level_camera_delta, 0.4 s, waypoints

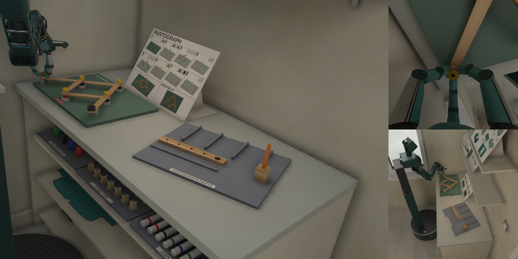R -580 549 1557, 0 100 0, -12 0 -99, 22, tips 0 -19 152, 16 9 153, -18 10 153. Base. Camera 1393, 5 43 90, 99 -12 0

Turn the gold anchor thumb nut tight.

R499500501500587499483t500512494i484491491m517490491 B500500500
